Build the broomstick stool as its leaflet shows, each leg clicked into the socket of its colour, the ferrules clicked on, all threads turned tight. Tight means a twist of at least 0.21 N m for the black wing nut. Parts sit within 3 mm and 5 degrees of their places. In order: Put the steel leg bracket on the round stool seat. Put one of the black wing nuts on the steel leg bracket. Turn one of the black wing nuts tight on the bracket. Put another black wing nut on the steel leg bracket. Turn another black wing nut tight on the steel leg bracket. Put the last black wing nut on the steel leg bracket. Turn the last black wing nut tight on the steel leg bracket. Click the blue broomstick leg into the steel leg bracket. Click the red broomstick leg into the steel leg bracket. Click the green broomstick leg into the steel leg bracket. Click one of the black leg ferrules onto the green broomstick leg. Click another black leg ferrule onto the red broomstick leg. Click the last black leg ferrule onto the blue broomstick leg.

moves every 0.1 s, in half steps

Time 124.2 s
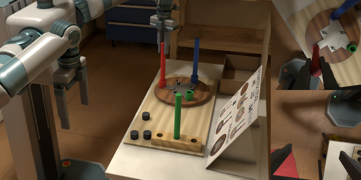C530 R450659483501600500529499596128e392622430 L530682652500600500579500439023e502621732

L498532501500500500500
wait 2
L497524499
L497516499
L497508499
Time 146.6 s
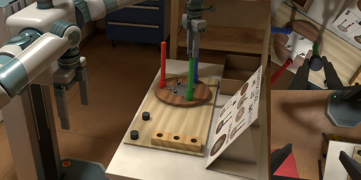C530 R451659483500600500529499596128e393623430 L560672621501600500540499408034e526613699

L496500502
L496496502
L496492502
L496490502
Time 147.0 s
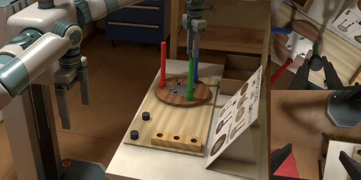C530 R451659483500600500529500596128e392622430 L560672621501600500540499408034e526612699

hold
hold
L496498502500500500500
hold
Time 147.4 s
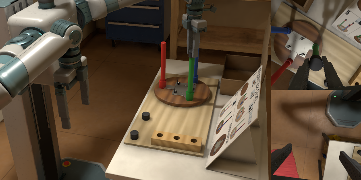C530 R451659483500600500529500596128e392622430 L560672621501600499539499408034e526612699

hold
hold
L498498501500500500500
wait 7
L498498501500500500519
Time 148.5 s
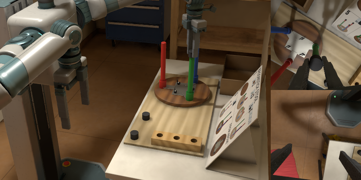C530 R451659483500600500529500596128e392622430 L560672621501600499539499408034e526612699

L498496501
L498494501501500502500
hold
L496494502
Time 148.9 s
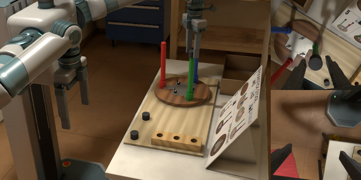C530 R451659483500600500529500596128e392622430 L560671621500600500539500408053e526612699

L494480501
L484462495
L455472478
L422500456
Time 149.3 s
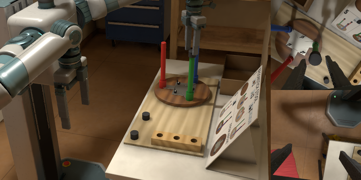C530 R451659483500600500529500596128e392622430 L558667620500600500540500408053e526610698

L397538442
L387564435e519518466
L383580435e522524455
L382586434e526526445
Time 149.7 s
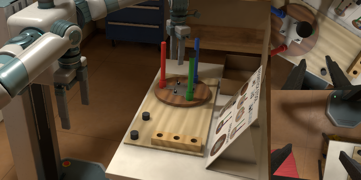C530 R451659483500600500529500596128e392622430 L539676609501600500539500408053e529612693

L385588430498502501500
L389588426
L400588416
L409586407
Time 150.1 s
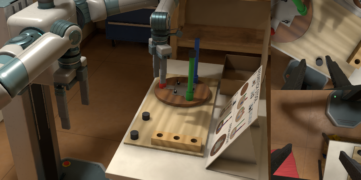C530 R451659483500600500529500596128e392622430 L520692595501600500539500408053e534618679

L417586396
L425586390498502501500
L430586387e507560358
L433584388
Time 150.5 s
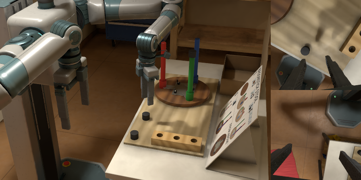C530 R451659483500600500529500596128e392622430 L507707576500600500538500408053e538629654

L435580392
L438576399
L451562419
L464544442
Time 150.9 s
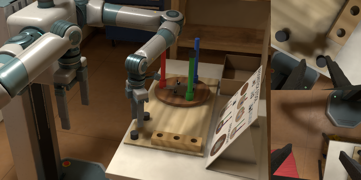C530 R451659483500600500529500596128e392622430 L497721558500600500538500407053e536639632

L479524468
hold
hold
hold
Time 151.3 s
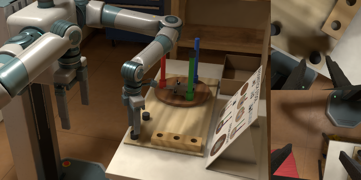C530 R451659483500600500529500596128e392622430 L494724553500600500538500407053e534642627

hold
hold
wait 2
L502498504
hold
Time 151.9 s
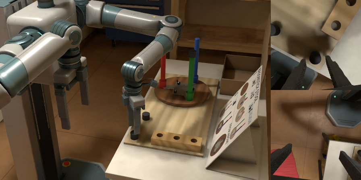C530 R451659483500600500529499596128e392622430 L494724554500600499538499407053e534642627

hold
hold
L496510502
L497524504
L496538504
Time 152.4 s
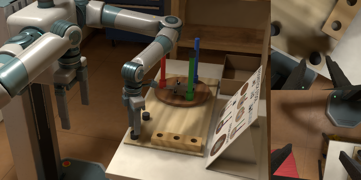C530 R451659483500600500529499596128e392622430 L494726554500600499538499407053e534643627

L497544504
L497538504
L499528503
hold
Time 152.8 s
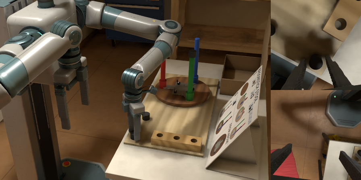C530 R451659483500600500529499596128e392622430 L494733554500600500538500407053e533648627

hold
hold
L498500501500500500460
L498500501500500500460
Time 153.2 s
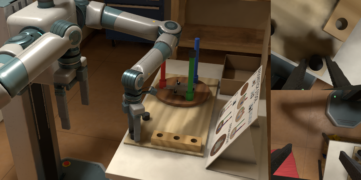C530 R451659483500600500529499596128e392622430 L494734554500600500538500407038e533648627

L498498501500500500463
hold
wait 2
L499476503
L499448503
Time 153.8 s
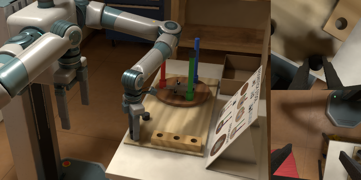C530 R451659483500600500529499596128e392622430 L494733554500600500538500407033e533648627

L501408502e509432496
L499376503e511412499
L499350503
L497338504
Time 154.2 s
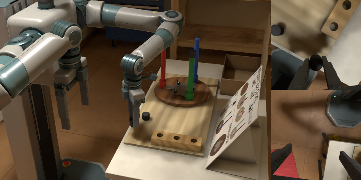C530 R451659483500600500529499596128e392622430 L494714554500600499538499408033e535634628

L497334504
L497334504
L498334505
L503338514
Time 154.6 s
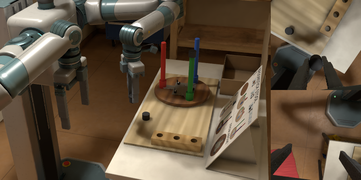C530 R451659483500600500529499596128e393622430 L494685554500600499538499407033e535616629

L515360548
L528388589e502434593
L543432626e509466634
L549466648e508494655
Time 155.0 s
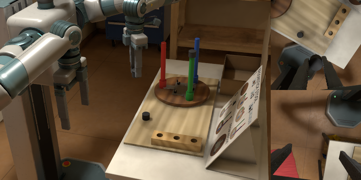C530 R451659483500600501529499596128e393622430 L498664566500600499538499407033e534603644

L552492658e502518666
L552498659e490522673
L552502659e477526674
L552502659e464530674
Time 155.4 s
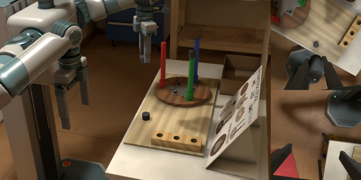C530 R451659483500600501529499596128e392622430 L508663593500600499538499407033e533606674

L552500659e451532672
L552500659e438534667
L552500659e427536659
L552502659e417538648
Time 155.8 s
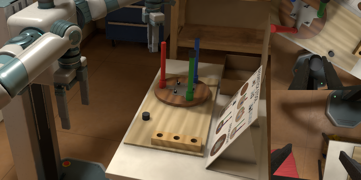C530 R451659483500600501529499596128e392622430 L517663621500600499538499407033e523612705

L552500653e413536635
L548500641e414528614
L538500613
L528500582
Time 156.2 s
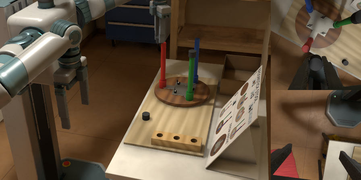C530 R451659483500600500529499596128e392622430 L525663646500600499538499407033e507617727

L514500547
hold
hold
hold
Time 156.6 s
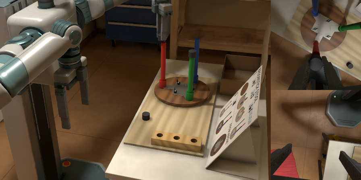C530 R451659483500600500529500596128e392622430 L527663652500600499538499407033e504618730

hold
L498498501
L504502503
L513510503
L515520504
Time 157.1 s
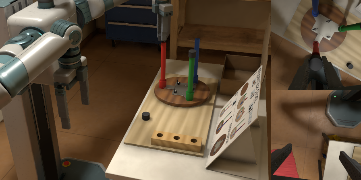C530 R451659483500600500529500596128e392622430 L528664652500600500538500407033e504619730

L513524503
L506528504
L501534502
L498534501
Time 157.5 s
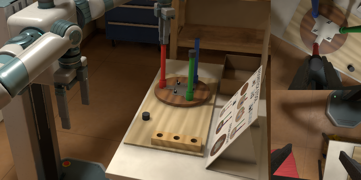C530 R451659483500600500529500596128e392622430 L530669652500600500538500408033e504621731

L498528501
L498520501
L498522501
L498526501
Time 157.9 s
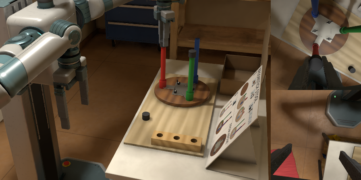C530 R451659483501600500529499596128e392622430 L530671652501600500538499408033e503622731

L498532501
L498536501
hold
hold
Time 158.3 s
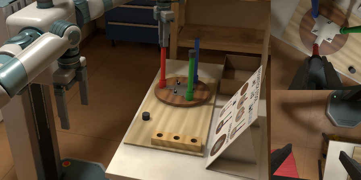C530 R450659483501600500529499596128e392622430 L530671652501600500538499408033e503622731

L498524501
L498516501
L498506501
L496498502
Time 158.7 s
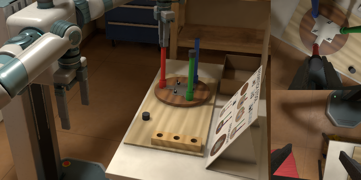C530 R451659483500600500529499596128e392622430 L530671652501600500538499408033e503623731

L496494502
L498492501
L498490501
hold
hold
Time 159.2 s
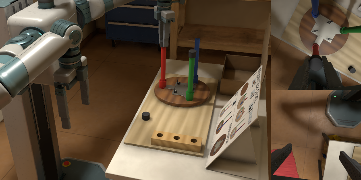C530 R451659483500600500529500596128e392622430 L530671652500600500538499407033e503622731

L497498499
hold
hold
L498496501500500500500
L498498501
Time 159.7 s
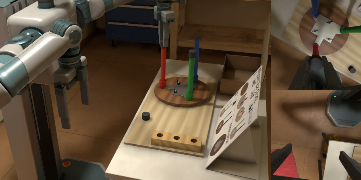C530 R451659483500600500529500596128e392622430 L530671652500600499538499407033e503623731

hold
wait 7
L498498501500500500519
L497494499
hold
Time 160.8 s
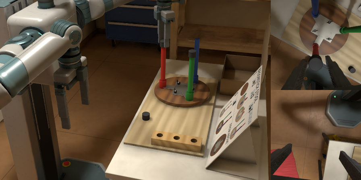C530 R451659483500600500529500596128e392622430 L530671652500600499538499407052e503622731

L497494499
L496486500
L495464498
L483442484
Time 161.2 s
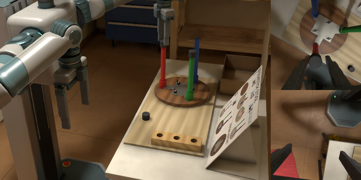C530 R451659483500600500529500596128e392622430 L529667652500600499538499408052e504622731

L460424455
L433430424
L413452396e565450416
L405478377e574446394
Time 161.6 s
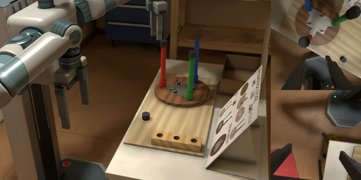C530 R451659483500600500529500596128e392622430 L518657638501600500538499407052e511614722

L412492363
L429498352
L453500342
L475510338
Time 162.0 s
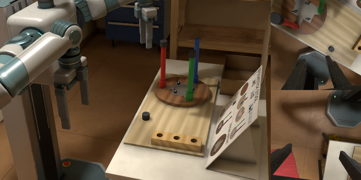C530 R451659483500600500529500596128e392622430 L508656612501600500538500407052e526606696

L489530343e554494335
L496564366
L498608410498500501500
L498642452
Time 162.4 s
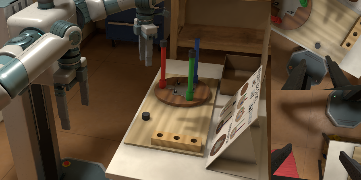C530 R451659483500600500529499596128e392622430 L507669590500600501538501408052e534608671

L500662482
L501668497
Re503500501 L498668501e505612502
L496664502
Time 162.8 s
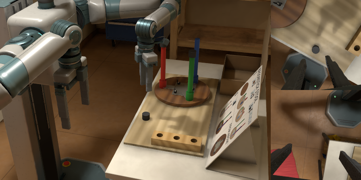C530 R451659483500600500529500596128e392622430 L507698589500600500538500408052e537627668

L496656502
L499638503
L499606503
L499570503
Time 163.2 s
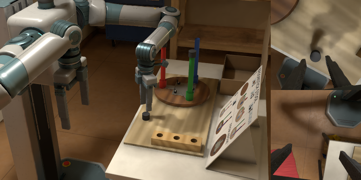C530 R451659483500600500529499596128e392622430 L507721589500600500538500407052e536644668

L499534503
hold
hold
hold
L499510503
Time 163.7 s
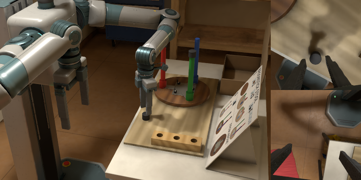C530 R451659483500600500529499596128e392622430 L507724589500600500538500407052e535647668

L499524503
L497538504
L497544504500502500500
L497538504
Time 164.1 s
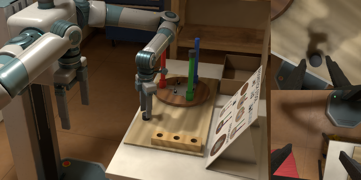C530 R451659483500600500529499596128e392622430 L507730589500600500538500407052e535651668

L499528503
hold
hold
L502500504500500500500
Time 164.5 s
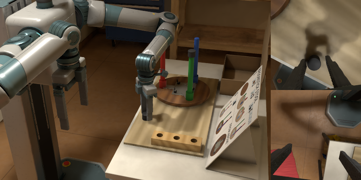C530 R450659483501600501529499596128e392622430 L508732588502600500537499407052e534652669

hold
L500498504501500502500
hold
L496498506501500502500
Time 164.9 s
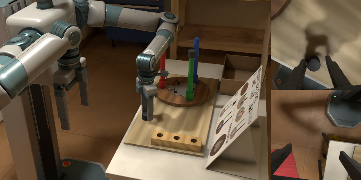C530 R450659483501600501529499596128e393622430 L509732588502600499537499407052e534652669

L502500504500500500500
hold
hold
L499498503500500500500
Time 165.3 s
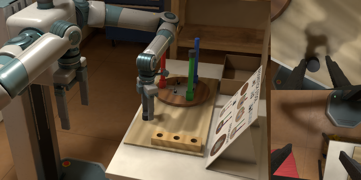C530 R451659483500600500529499596128e393622430 L510731588503600499537498407052e534651669

Le504488494
Le506476490
Le508466489
L498498501
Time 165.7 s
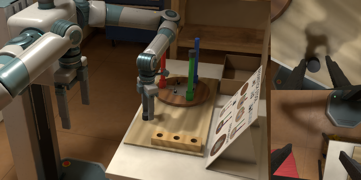C530 R451659483500600500529500596128e393622430 L510731588502600499537498407052e535648668

hold
hold
hold
L499498503
Le504476491
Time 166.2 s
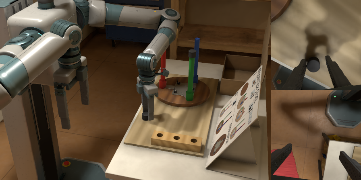C530 R451659483500600500529499596128e392622430 L510731588502600499537498407052e536647667

Le509448482
L498500501e512428474
Le510424471
Le507428470
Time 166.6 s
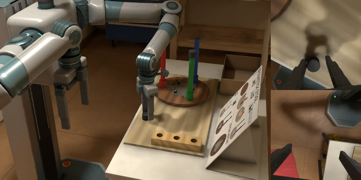C530 R451659483500600500529499596128e392622430 L509731588502600499537498407052e537636663

Le504430467
hold
L499498503
hold
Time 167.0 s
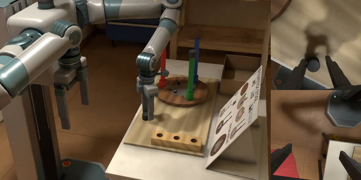C530 R451659483500600500529499596128e392622430 L510731588502600499537498407052e538627659

hold
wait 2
L493504504
L489510505501500502500
L486514507502500504500
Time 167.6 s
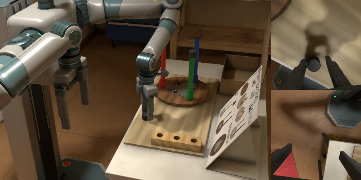C530 R451659483500600500529499596128e392622430 L509732588502600499537499407052e538628659

L487514509
L490510507
hold
hold
